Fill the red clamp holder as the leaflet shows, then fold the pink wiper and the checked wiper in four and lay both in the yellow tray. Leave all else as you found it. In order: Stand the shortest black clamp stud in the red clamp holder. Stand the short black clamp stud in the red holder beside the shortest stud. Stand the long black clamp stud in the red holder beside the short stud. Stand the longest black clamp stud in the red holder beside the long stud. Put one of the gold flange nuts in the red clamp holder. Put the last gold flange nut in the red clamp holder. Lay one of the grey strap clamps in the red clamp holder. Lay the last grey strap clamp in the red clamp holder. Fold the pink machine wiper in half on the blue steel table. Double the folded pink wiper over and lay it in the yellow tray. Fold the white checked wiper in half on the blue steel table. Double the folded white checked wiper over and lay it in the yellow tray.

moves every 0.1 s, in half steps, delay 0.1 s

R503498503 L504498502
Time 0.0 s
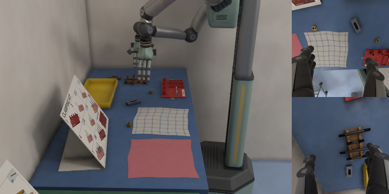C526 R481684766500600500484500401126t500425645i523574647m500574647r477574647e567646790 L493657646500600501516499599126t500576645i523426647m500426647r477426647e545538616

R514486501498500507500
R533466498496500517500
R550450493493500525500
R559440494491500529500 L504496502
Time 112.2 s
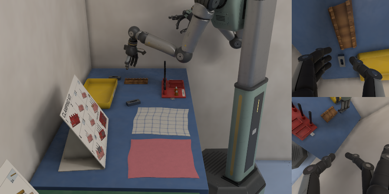C526 R545635789441580511443449564024t500478645i523603629m500520647r477600631e642655781 L460687758483598513464506407045t500532645i523469647m500469646r477469647e547651702

B511510488
L520486496501500502500
hold
hold
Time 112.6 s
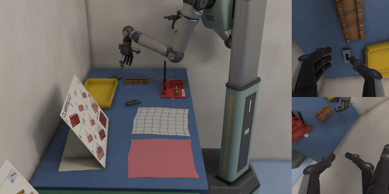C526 R541635792441580513445449566024t500478645i523603629m500520647r477600631e637655781 L456687764484598514461507408045t500532645i523469647m500469646r477469647e538651706

hold
hold
hold
hold
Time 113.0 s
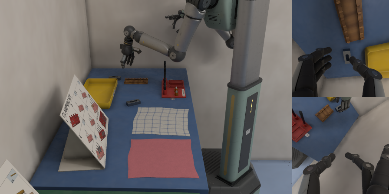C526 R541635792441580512445449566024t500478645i523603629m500520647r477600631e636655781 L456688764484598514461507408045t500532645i523469647m500469646r477469647e539651706

hold
hold
L479508500495492494500
L448522501491482487500
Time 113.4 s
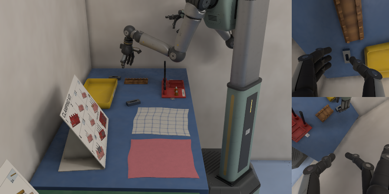C526 R542635792441580513445449566024t500478645i523603629m500520647r477600631e636655781 L456687764484598514462507408045t500532645i523469647m500469646r477469647e539651706

L431526500490478482500
L432526498490476482500
L442520495490478485500
L457514493489482488500
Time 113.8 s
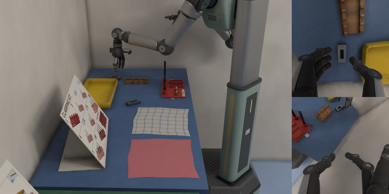C526 R541635792441580513445449566024t500478645i523603629m500520647r477600631e636655781 L441694764496600504479503402045t500532645i523469647m500469646r477469647e523643714

L476506494
hold
hold
hold
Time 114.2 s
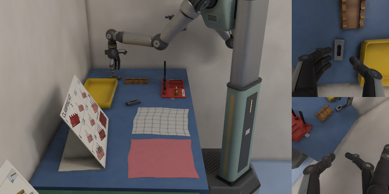C526 R542635792441580513445449566024t500478645i523603629m500520647r477600631e637655781 L437695763500600500484500401045t500532645i523469647m500469646r477469647e515636717

hold
L503498500500498500500
L504508502
L504526505
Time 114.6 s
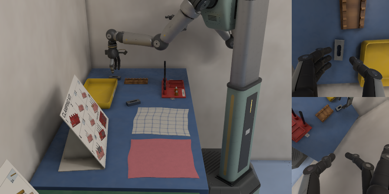C526 R541635792441580513445449566024t500478645i523603629m500520647r477600631e637655781 L437696763500600500485500401045t500532645i523469647m500469646r477469647e515636717

L502538506
L502538506498498501500
L503536503
L503534500
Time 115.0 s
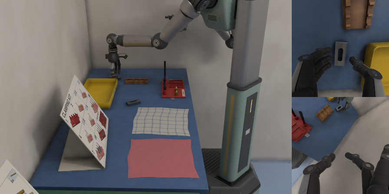C526 R541635792441580513445449566024t500478645i523603629m500520647r477600631e637655781 L437704764500600499486499401045t500532645i523469647m500469646r477469647e514635718

L503524500
L503512500
hold
hold
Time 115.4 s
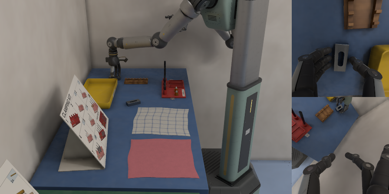C526 R541635792441580513445449566024t500478645i523603629m500520647r477600631e637655781 L437709765500600500486499401045t500532645i523469647m500469646r477469647e514634719

Lt500498500i500502500m500502500r500502500
Lt500495500i500505500m500505500r500505500
Lr500505500
Lt500495500i500505500m500505500r500505500
Lt500495500i500505500m500505500r500505500
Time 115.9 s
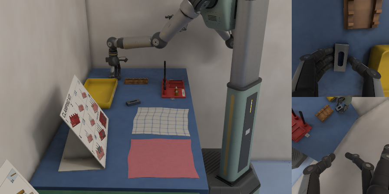C526 R541635792441580513445449566024t500478645i523603629m500520647r477600631e637655781 L437709765500600500486500401037t500529645i523473647m500473646r477473647e514634719

Lt500495500i500505500m500505500r500505500
Lt500495500i500505500m500505500r500505500
Lt500499500i500505500m500505500r500505500
Lt500496499i500502500m500502500r500502500
Lt500487496i500506498m500505498r500506498
Lt500478491i500509496m500509496r500510496
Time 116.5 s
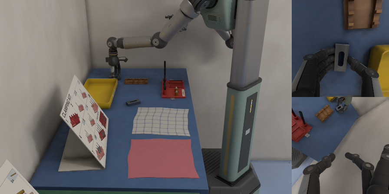C526 R541635792441580513445449566024t500478645i523603629m500520647r477600631e637655781 L437709765500600500486500401027t500524645i523479647m500479646r477479647e514634719

Lt500475490i500511496m500511496r500512496
Li500512496m500512496r500512496
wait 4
L503494500
hold
hold
L504470499
L507450502
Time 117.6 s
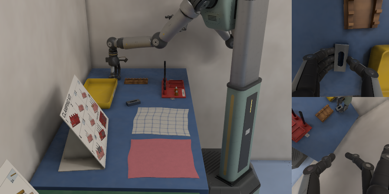C526 R541635792441580513445449566024t500478645i523603629m500520647r477600631e637655781 L437709764500600500486500401026t500523645i523479646m500479646r477479647e514634719

L521454506502500499500
L539468508502500496500
L564484513500500494500
L585494518502500493500
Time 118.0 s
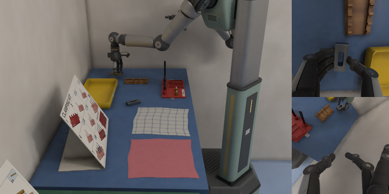C526 R541635792441580513445449566024t500478645i523603629m500520647r477600631e637655781 L442700766502600501486501401026t500523645i523479646m500479646r477479647e518637718

L600500517503500492500
L607500513503500495500
L609500509505500496500
L607496504505498496500
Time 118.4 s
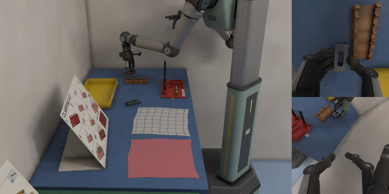C526 R541635792441580513445449566024t500478645i523603629m500520647r477600631e637655781 L464701769506600503486504401026t500523645i523479646m500479646r477479647e532646715

L607492504504498499500
L609492503504498499500
L609492503e556520461
L605490504502498499500e548514461
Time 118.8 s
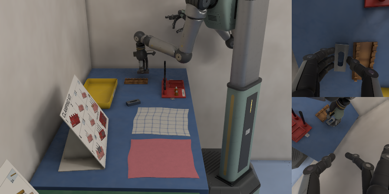C526 R542635792441580513445449566024t500478645i523603629m500520647r477600631e636655781 L488700770507600506488507401026t500523645i523479646m500479646r477479647e548653707

L606492503502496499500e545512461
L606494500500496497500e542510460
L606492490500498497500e540508454
L602488480500498497500e538504446
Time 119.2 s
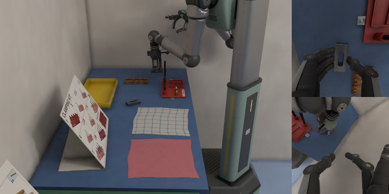C526 R542635792441580513445449566024t500478645i523603629m500520647r477600631e636655781 L511699771507600507490508401026t500523645i523479646m500479646r477479647e559656697

L594486465500496497500e534502438
L582484454e529498432
L568486441499496498500e522494428
L554490431497496500500
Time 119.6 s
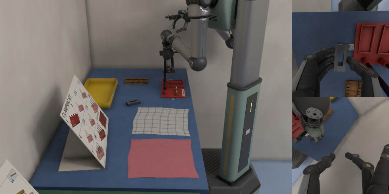C526 R542635792441580513445449566024t500478645i523603629m500520647r477600631e636655781 L530696763508599508493508401026t500523645i523479646m500479646r477479647e566657683

L538494416494496502500
L526494405494494505500
L517492400494494505500
L511492403492496507500
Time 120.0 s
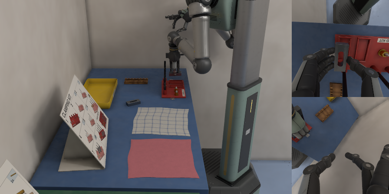C526 R542635792441580513445449566024t500478645i523603629m500520647r477600631e636655781 L538695744505600504496504400026t500523645i523479646m500479646r477479647e569653663

L505498421492498507500
L504506444495500504500
L505520469497500503500
L504532486
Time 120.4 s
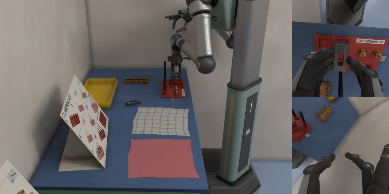C526 R541635792441580513445449566024t500478645i523603629m500520647r477600631e636655781 L538696728501600501498501400026t500523645i523479646m500479646r477479647e571646647

L502522496
L503506500
L503498500
hold
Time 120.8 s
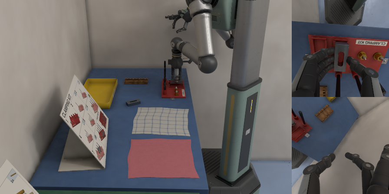C526 R541635792441580513445449566024t500478645i523603629m500520647r477600631e636655781 L539700728500600500498500400026t500523645i523479646m500479646r477479647e573645646

hold
hold
hold
L500498500
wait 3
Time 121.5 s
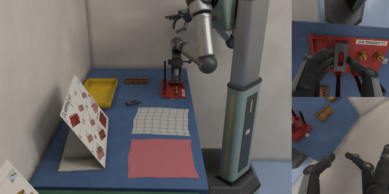C526 R542635792441580513445449566024t500478645i523603629m500520647r477600631e636655781 L538700728500600500498500400026t500523645i523479646m500479646r477479647e573645646

L503500500
L503504500
L501508502500498500500
L500508500
L501508502
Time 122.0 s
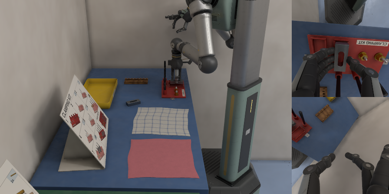C526 R542635792441580513445449566024t500478645i523603629m500520647r477600631e636655781 L538702728500600500498500400026t500523645i523479646m500479646r477479647e573646646

L501508502
L501508502500500500500
L502506499
L502504499
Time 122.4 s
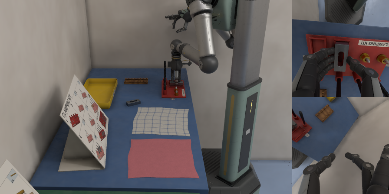C526 R542635792441580513445449566024t500478645i523603629m500520647r477600631e636655781 L538704728501600500499500400026t500523645i523479646m500479646r477479647e575646647

L503504500
L503506500
L503508500
L502506499
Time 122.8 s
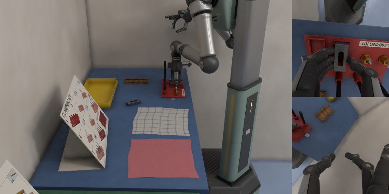C526 R542635792441580513445449566024t500478645i523603629m500520647r477600631e636655781 L538706728501600500499500400026t500523645i523479646m500479646r477479647e576646648

L502496499
hold
hold
hold
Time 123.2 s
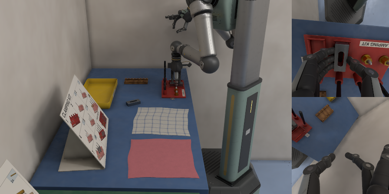C526 R542635792441580513445449566024t500478645i523603629m500520647r477600631e636655781 L538706728500600500499500400026t500523645i523479646m500479646r477479646e576646648

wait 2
L502498499t500485495i500508498m500508498r500509498
Lt500496499i500502500m500502500r500502500
Lt500501500i500499500m500499500r500499500
hold
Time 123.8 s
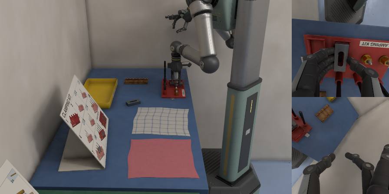C526 R542635792441580513445449566024t500478645i523603629m500520647r477600631e636655781 L538706728501600500499500400027t500524645i523479647m500479646r477479647e576646648

Lt500500499m500499500r500499500
Lt500500499i500499500m500499500r500498500
Lt500503500i500496500m500496500r500496500
Lt500506500i500494500m500494500r500494500
Lt500506500
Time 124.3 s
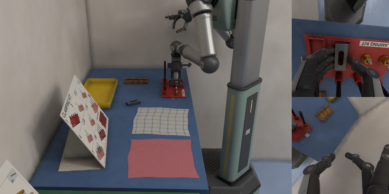C526 R542635792441580513445449566024t500478645i523603629m500520647r477600631e636655781 L538706728501600500499500400032t500526645i523477647m500477646r477476647e576646648

Lt500503500
Lr500498500
Li500499500m500499500
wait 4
L502488499
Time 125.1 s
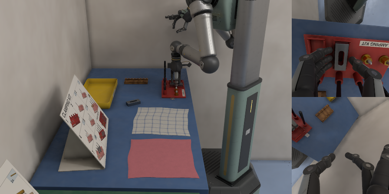C526 R542635792441580513445449566024t500478645i523603629m500520647r477600631e636655781 L538706728501600500499500400042t500531645i523471647m500471647r477471647e576646648

L501466502
L498448507t500502500i500498500m500498500r500498500
L490450519500502500500
L482460537500504503500
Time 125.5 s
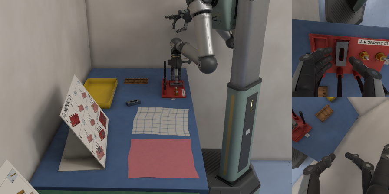C526 R542635792441580513445449566024t500478645i523603629m500520647r477600631e636655781 L538700729500600500499500400042t500531645i523471647m500471647r477471647e572646647

L472466556501506504500
L463470564500506506500
L454474554501502507500
L445480532501498507500
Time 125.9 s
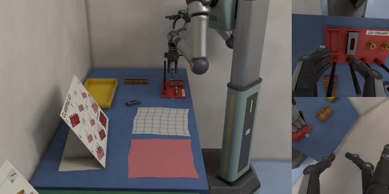C526 R542635792441580513445449566024t500478645i523603629m500520647r477600631e636655781 L531692740498600500495500400045t500533645i523469647m500470647r477469647e562651658

L433480511499494508500
L418480495498490507500
L407482475500486506500
L405484461501482507500
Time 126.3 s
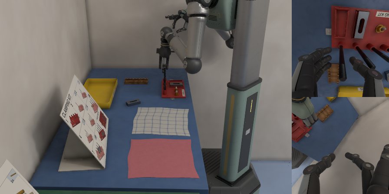C526 R542635792441580513445449566024t500478645i523603629m500520647r477600631e636655781 L516688744492600499499499400045t500533645i523469647m500469647r477469647e556654665

L410486449499482508500
L413486438499482508500
L423486430500482506500e491496489
L429488422500480506500
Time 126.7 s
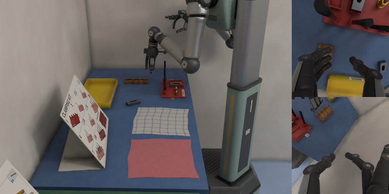C526 R541635792441580513445449566024t500478645i523603629m500520647r477600631e636655781 L495685733488599498513500401045t500533645i523469647m500469647r477469647e554654666

L436490418501482504500
L445492413500482503500
L463496415500484500500
L481504418500488497500
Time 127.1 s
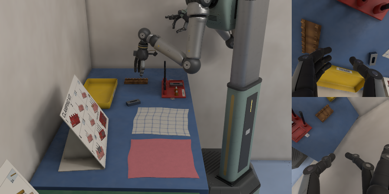C526 R541635792441580513445449566024t500478645i523603629m500520647r477600631e637655781 L481683715486599497526501404045t500533645i523469647m500469647r477469647e555653665

L501518419502492493500
L511526416504492489500
L506532410502490490500
L494534405501488492500
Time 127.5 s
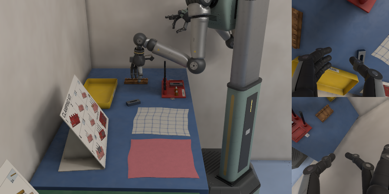C526 R541635792441580513445449566024t500478645i523603629m500520647r477600631e636655781 L479686696492600498534501406045t500533645i523469647m500469647r477469647e563654668

L480532404501484492500
L472526410500484494500
L475522426502486496500
L485516449502490496500e476500500
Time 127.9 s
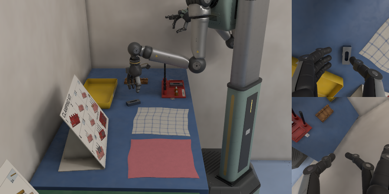C526 R541635792441580513445449566024t500478645i523603629m500520647r477600631e636655781 L476694675499600500544500410045t500533645i523469647m500469647r477469647e562655672

L496506474
hold
hold
hold
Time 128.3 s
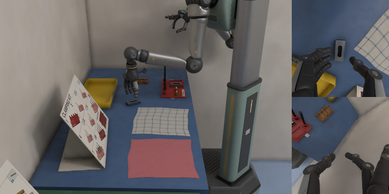C526 R541635792441580513445449566024t500478645i523603629m500520647r477600631e636655781 L474696668501600501548500412045t500533645i523469647m500469647r477469647e559655673

hold
hold
L500516503498500501500
L500534503
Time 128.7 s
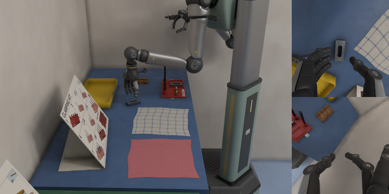C526 R541635792441580513445449566024t500478645i523603629m500520647r477600631e636655781 L473696668500600500548500412045t500533645i523469647m500469647r477469647e559655672

L500540503
L498536501498500501500
L501532502
L503528500
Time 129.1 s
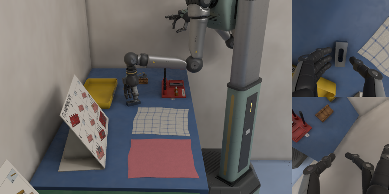C526 R541635792441580513445449566024t500478645i523603629m500520647r477600631e636655781 L473705669500600499548499412045t500533645i523469647m500469647r477469647e560656676

L503518500
L503508500
hold
hold
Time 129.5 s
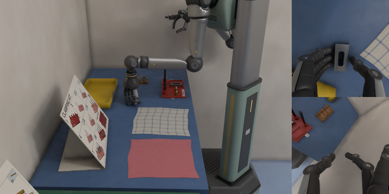C526 R541635792441580513445449566024t500478645i523603629m500520647r477600631e636655781 L473709669500600499548499412045t500533645i523469647m500469647r477469647e560656679

Lt500499500i500502500m500502500r500502500
Lt500496500i500505500m500505500r500505500
Lr500505500
Lt500495500i500505500m500505500r500505500
Lt500496500i500505500m500505500r500505500
Lt500496500i500505500m500505500r500505500
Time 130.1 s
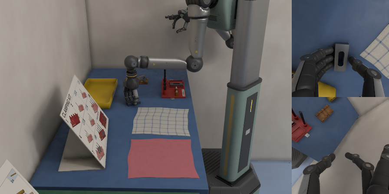C526 R541635792441580513445449566024t500478645i523603629m500520647r477600631e636655781 L473709669500600499548499412037t500529645i523474647m500474647r477474647e560656679

Lt500496500i500505500m500505500r500505500
Lt500496500i500505500m500505500r500505500
Lt500501500i500501500m500501500r500502500
Lt500492498i500504499m500504499r500504499
Lt500483494i500508497m500508497r500508497
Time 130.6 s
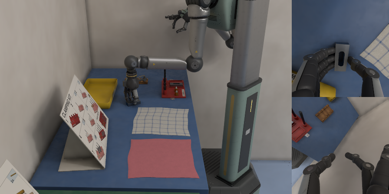C526 R541635792441580513445449566024t500478645i523603629m500520647r477600631e636655781 L473709669500600499548499412029t500527645i523479647m500479647r477479647e560656679

Lt500476491i500512496m500511496r500511496
Lm500511496r500511496
Lt500477491i500512496m500512496r500512496
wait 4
L503496500
hold
hold
L503472500
L502448506
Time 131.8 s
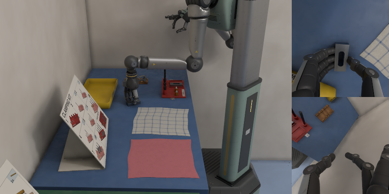C526 R541635792441580513445449566024t500478645i523603629m500520647r477600631e636655781 L473709669500600499548499412026t500524644i523480646m500480646r477480646e560656679

L504446520501502502500
L508456543501506502500
L515464572501512502500
L522468592503516503500
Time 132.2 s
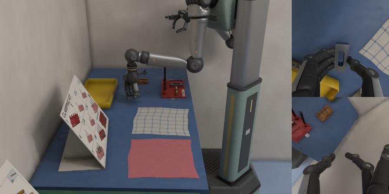C526 R541635792441580513445449566024t500478645i523603629m500520647r477600631e636655781 L473699674499600500546500411026t500524644i523480646m500480646r477480646e561656675

L530472601505516503500e511500498
L534474603505516503500
L534472600505516503500
L536470599507514502500
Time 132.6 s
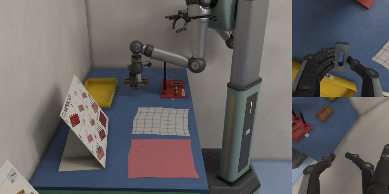C526 R541635792441580513445449566024t500478645i523603629m500520647r477600631e636655781 L479694695497600502535503406026t500524644i523480646m500480646r477480646e564656673

L536468596507514502500
L536466599507514505500
L535462597507514508500
L536460596507514508500e483500505
